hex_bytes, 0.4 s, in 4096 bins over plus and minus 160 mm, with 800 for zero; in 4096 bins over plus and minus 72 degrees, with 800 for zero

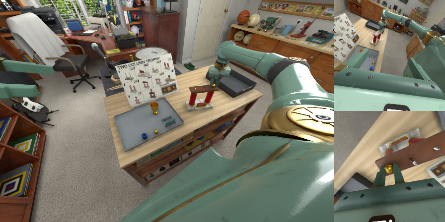R 300 433 597, 0 100 1, -100 0 2, 22. L -268 131 203, 85 37 39, 47 -15 -87, 110. Camera 618, 0 76 65, 100 0 0

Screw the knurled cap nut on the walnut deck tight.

8017FE8027FD800CF2FFF7FF8007FE800800800000
